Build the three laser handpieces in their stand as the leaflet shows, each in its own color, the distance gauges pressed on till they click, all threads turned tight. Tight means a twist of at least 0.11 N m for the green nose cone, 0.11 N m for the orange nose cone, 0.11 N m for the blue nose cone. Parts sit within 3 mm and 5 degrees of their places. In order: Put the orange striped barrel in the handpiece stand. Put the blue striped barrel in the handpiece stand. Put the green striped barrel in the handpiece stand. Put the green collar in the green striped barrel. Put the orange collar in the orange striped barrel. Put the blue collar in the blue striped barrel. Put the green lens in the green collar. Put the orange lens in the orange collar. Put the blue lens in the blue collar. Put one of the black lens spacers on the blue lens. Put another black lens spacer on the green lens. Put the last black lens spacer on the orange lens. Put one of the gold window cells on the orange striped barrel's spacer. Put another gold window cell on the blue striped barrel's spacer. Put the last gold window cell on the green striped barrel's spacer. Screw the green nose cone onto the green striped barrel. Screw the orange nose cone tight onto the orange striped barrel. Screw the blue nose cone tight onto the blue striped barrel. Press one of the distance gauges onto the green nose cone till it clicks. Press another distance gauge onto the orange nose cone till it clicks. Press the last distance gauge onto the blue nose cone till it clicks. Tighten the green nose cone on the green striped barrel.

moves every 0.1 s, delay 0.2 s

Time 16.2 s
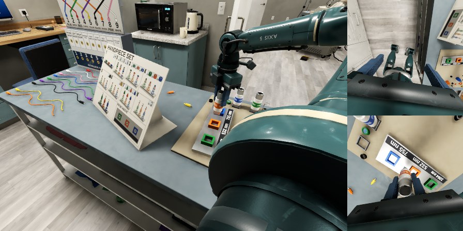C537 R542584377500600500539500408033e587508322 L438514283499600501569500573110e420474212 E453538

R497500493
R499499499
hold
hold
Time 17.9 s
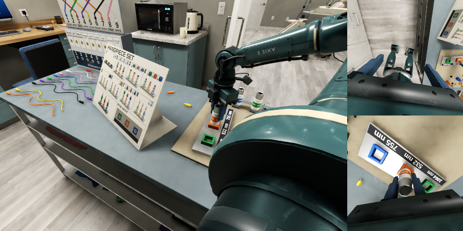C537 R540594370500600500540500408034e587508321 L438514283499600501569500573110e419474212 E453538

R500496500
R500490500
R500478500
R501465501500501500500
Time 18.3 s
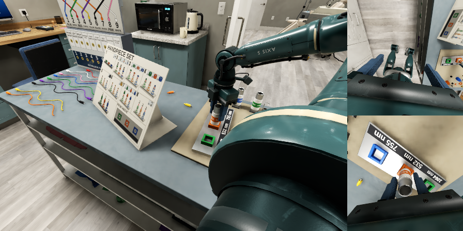C537 R540594370500600500540500408043e587508321 L438514283499600501569500573110e419474212 E453538

R506459507500502500500
R515461518500504500500
R524473528500505500500
R531486535500505500500
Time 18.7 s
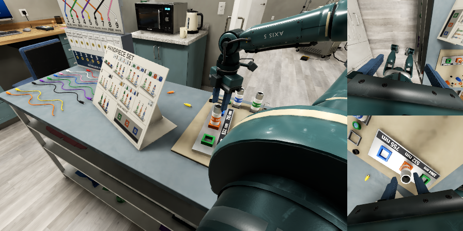C537 R541580372500600500539500408043e588504317 L438514283499600501569500573110e420474212 E453538

R534498538500505500503
R535504539500506500500
R534506539500506499500
R534508540500505499500
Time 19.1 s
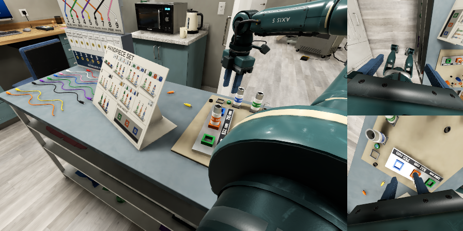C537 R553573386500600500531500405044e587506320 L438514283499600501569500573110e419474212 E453538

R532511537501504499500
R528514531501504500500
R522514525501504500500
R516515516500503499500
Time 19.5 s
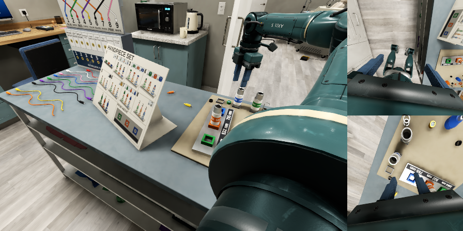C537 R568576403500600500524500403046e583517329 L438514283499600501569500573110e419474212 E453538

R508514509
R503509504
hold
hold
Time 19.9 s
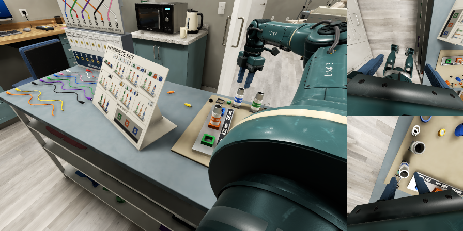C537 R575582410500600499520499402046e578523335 L438514283499600501569500573110e419474212 E453538

hold
R499507501
R499516501
R500528500
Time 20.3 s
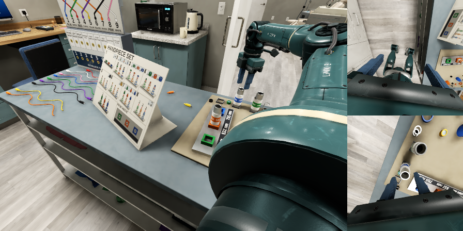C537 R575583410500600500520500402046e578523336 L438514283499600501569500573110e419474212 E453538

R501534500
R501529500
R500517500
R500508500
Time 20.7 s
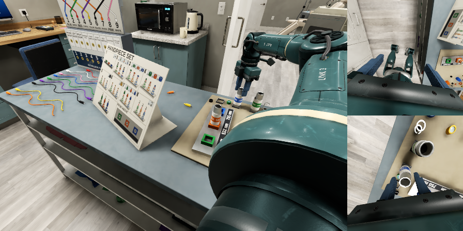C537 R575593410500600500520500402046e579527336 L438514283499600501569500573110e419474212 E453538

hold
hold
R500499500500500500479
R500500500
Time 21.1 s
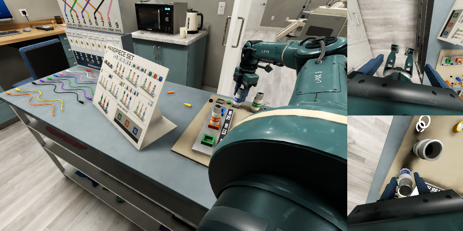C537 R575598410500600500520500402046e578529337 L438514283499600501569500573110e419474212 E453538

hold
hold
R499499500
R499494500
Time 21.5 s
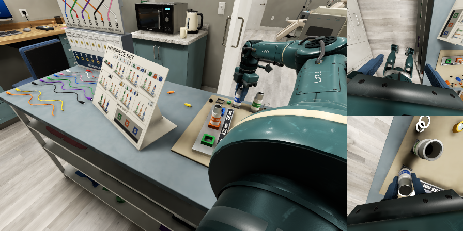C537 R575598411500600500520500402033e578529337 L438514283499600501569500573110e419474212 E453538

R498488499
R491485494501499500500
R484486489500498500500e509489490
R479487485500498500500
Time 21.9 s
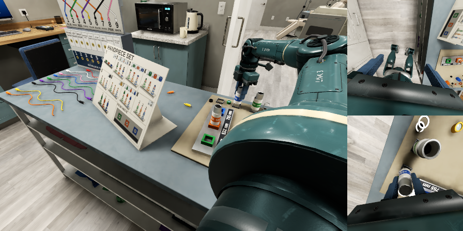C537 R574596410500600500520500402033e579528336 L438514283499600501569500573110e419474212 E453538

R472485480500497500500
R464483474500496500500
R464484472499496500500
R466487473499497501500
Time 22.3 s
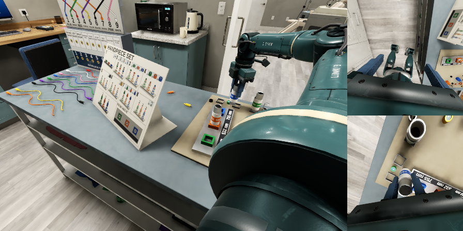C537 R565590404500600501524501403033e582521332 L438514283499600501569500573110e419474212 E453538

R475492482500498501500
R484496489
R492499495
hold
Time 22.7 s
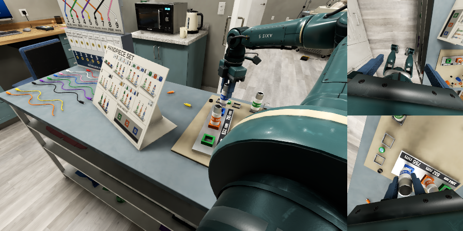C537 R551584393500600501528501404033e583512327 L438514283499600501569500573110e420474212 E453538

hold
hold
R500504500
R500509500
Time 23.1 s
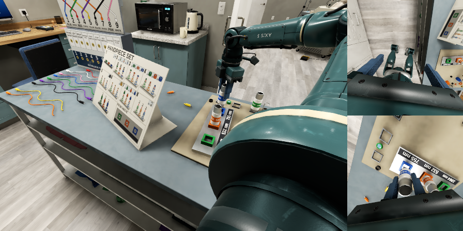C537 R549584392500600500528500404033e583512327 L438514283499600501569500573110e419474212 E453538

R500513499
R501515499
R501514500
R500511500
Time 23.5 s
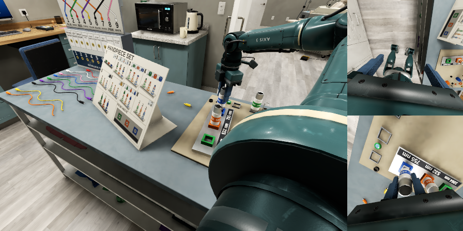C537 R549589392500600500528500404033e583513327 L438514283499600501569500573110e419474212 E453538

R500509500
R500508500
hold
R500501500
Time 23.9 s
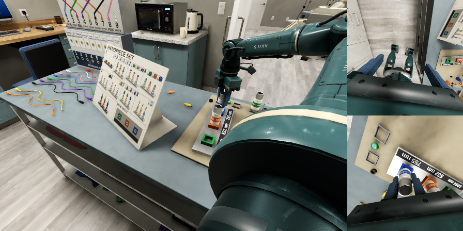C537 R550594392500600500528500404033e584515328 L438514283499600501569500573110e419474212 E453538

hold
hold
R500501500500500500510
hold
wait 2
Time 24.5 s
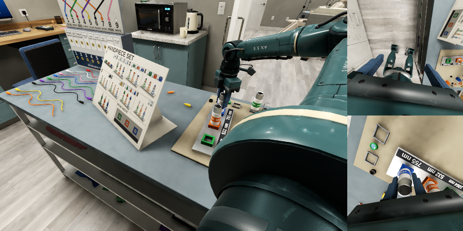C537 R550594392500600500528500404040e584516329 L438514283499600501569500573110e419474212 E453538

R500496500
R500489500
R500478500
R501465501
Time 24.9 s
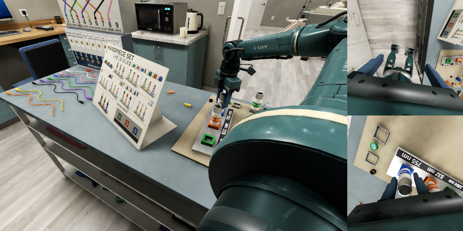C537 R550593392500600500528500404043e584516329 L438514283499600501569500573110e419474212 E453538

R509462502500501500500
R523468504
R536482507499502500500
R545496510499502500500
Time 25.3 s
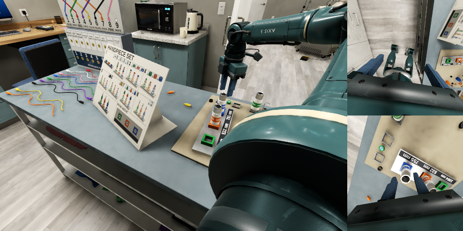C537 R553579392500600501527501404043e584511326 L438514283499600501569500573110e420474212 E453538

R549507510500502500503
R550509510500502499500
R549508510500502499500
R546509510500502499500
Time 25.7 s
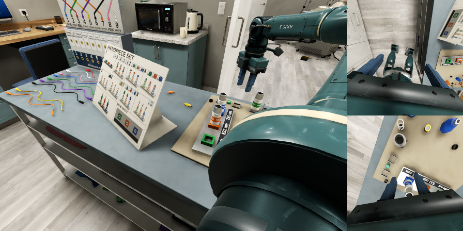C537 R572578396499600500525500403046e586511323 L438514283499600501569500573110e419474212 E453538

R537509508
R524508505500501500500
R513505502
R505502501
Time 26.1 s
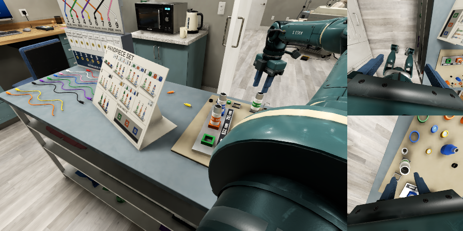C537 R590582400500600500522500403046e587517325 L438514283499600501569500573110e419474212 E453538

hold
hold
R499507500
R499516499
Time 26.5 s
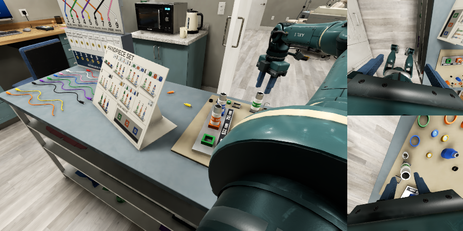C537 R592583401500600500522500402046e587519326 L438514283499600501569500573110e419474212 E453538

R499528499
R500534500
R500529500
R500518500
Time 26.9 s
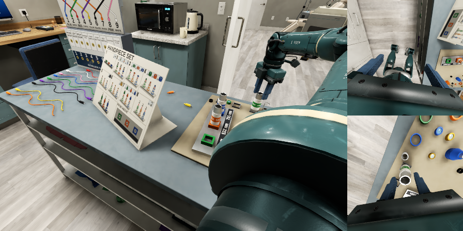C537 R592591400500600500522500402046e588521327 L438514283499600501569500573110e419474212 E453538

R500508500
hold
hold
R500500500500500499479
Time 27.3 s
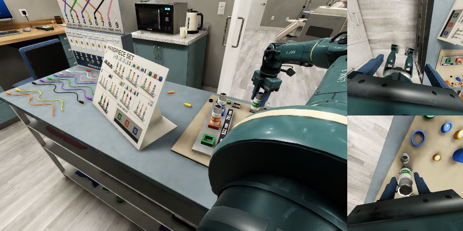C537 R592598400500600500522500402046e587524328 L438514283499600501569500573110e419474212 E453538

hold
R500500500500500500500
hold
hold
hold
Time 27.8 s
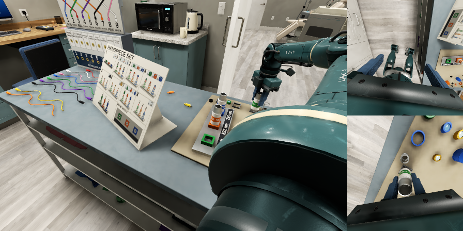C537 R592598400500600500522500402034e587524328 L438514283499600501569500573110e419474212 E453538

R500499500
R499493499
R498486497
R490484484500499500500
R481487468
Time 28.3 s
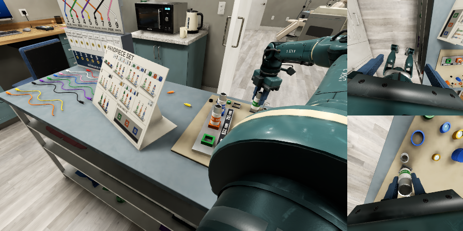C537 R592597400500600500522500402033e587523327 L438514283499600501569500573110e419474212 E453538

R476490457500499500500
R473492453500498501500
R470493453
R467493455499499500500
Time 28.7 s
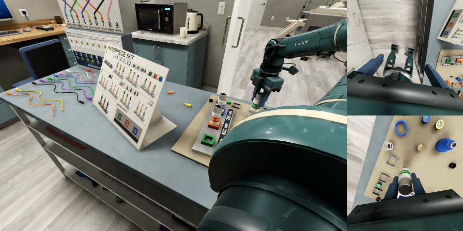C537 R583592386501600500524500403033e590510318 L438514283499600501569500573110e419474212 E453538

R464493459499498500500
R460492463
R455492467500498501500
R452493471
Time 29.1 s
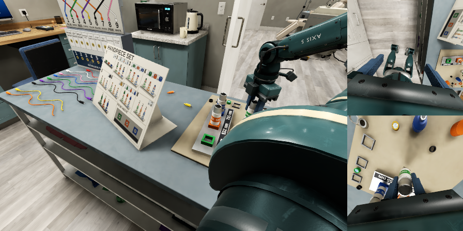C537 R569589367501600500526500403033e590497306 L438514283499600501569500573110e420474212 E453538

R450493476500498501500
R449493479e495499507
R450494482499499500500e496504513
R454496485499498500500e491502517
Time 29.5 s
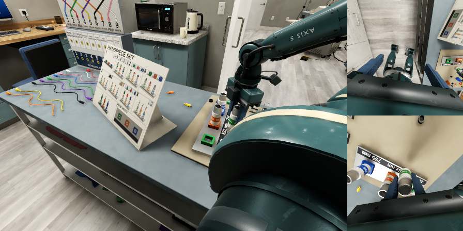C537 R551586356500600501528500404033e586490303 L438514283499600501569500573110e420474212 E453538

R465499488
R478500492
R490500497
hold
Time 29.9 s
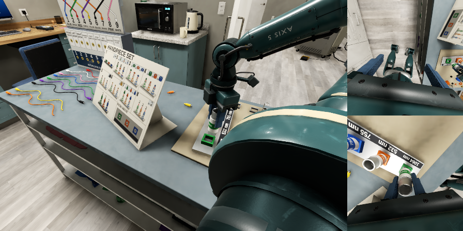C537 R531584349501600500530499405033e582491309 L438514283499600501569500573110e420474212 E453538

hold
hold
R500505501
R500510501
R500514501
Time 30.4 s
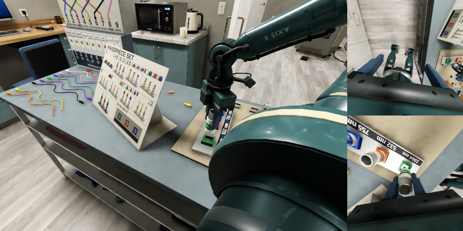C537 R529584348500600500530500405033e582491311 L438514283499600501569500573110e420474212 E453538

R500515500
R500514500
R500511500
R500510500
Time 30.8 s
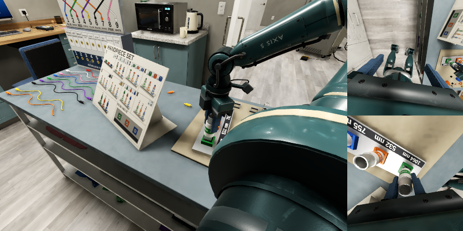C537 R529590349500600499530499405033e581493314 L438514283499600501569500573110e420474212 E453538

R500508500
R500504500
hold
hold
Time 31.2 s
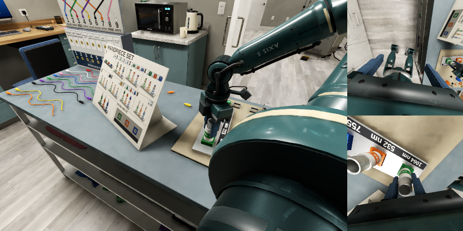C537 R529594349500600500530500405033e580494317 L438514283499600501569500573110e419474212 E453538

R500500500
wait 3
R500500500500500500510
hold
hold
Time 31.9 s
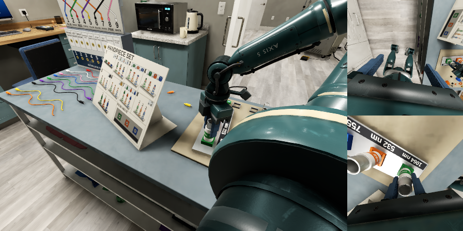C537 R529594349500600500530500405033e580494317 L438514283499600501569500573110e420474212 E453538

hold
hold
R500495500
R500488500
R500475500
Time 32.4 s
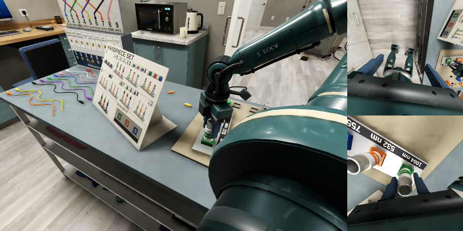C537 R529594349500600500530499405043e580494317 L438514283499600501569500573110e420474212 E453538

R501463501
R512464505
R526474509500501500500e517500475
R538489514e522511480
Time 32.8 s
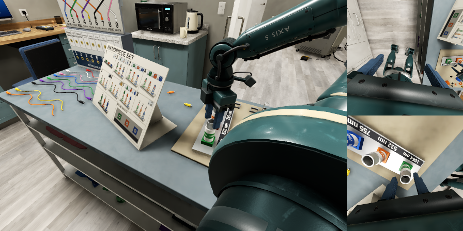C537 R530582349500600500530500405043e582491311 L438514283499600501569500573110e420474212 E453538

R545504517500501500500
R547512518500501500500
R548513518500501499500
R549513518500501499500
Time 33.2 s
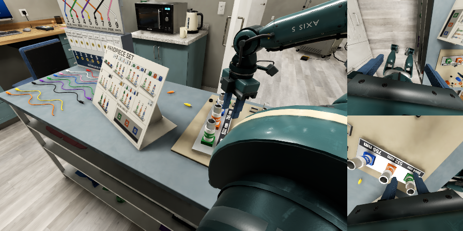C537 R547579355499600500529500404043e590494302 L438514283499600501569500573110e419474212 E453538

R549513518500501499505
R547512518
R547512518500501499500
R547512518500502499500
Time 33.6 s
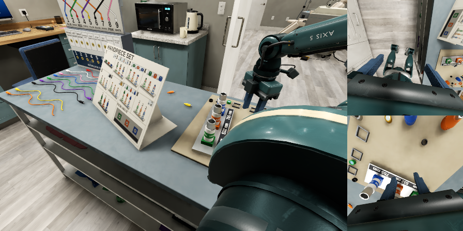C537 R566584362500600500527500404045e594498300 L438514283499600501569500573110e419474212 E453538

R547512518
R548512518501501500500
R547513518501501500500
R547513518500501499500
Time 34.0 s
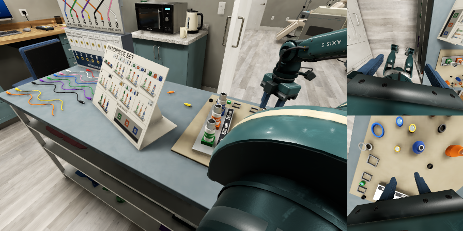C537 R589589371500600500526500403048e596504302 L438514283499600501569500573110e420474212 E453538

R547512518500501499500
R547512518
R547512518501501499500
R545514517500502499500
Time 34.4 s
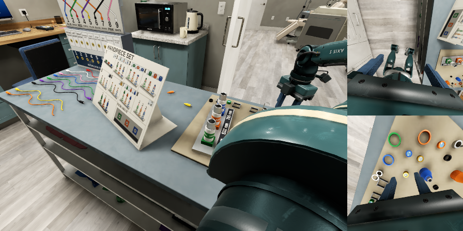C537 R610595379499600500524500403048e598513308 L438514283499600501569500573110e420474212 E453538

R540516515
R527515511
R514513506
R506508503
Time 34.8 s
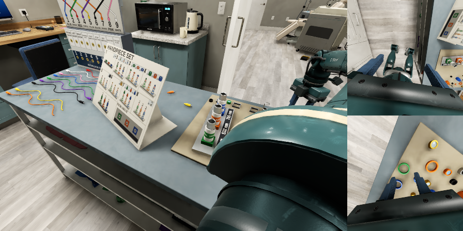C537 R628601385500600500523500403048e595527319 L438514283499600501569500573110e419474212 E453538

hold
hold
R499506499
R499511498
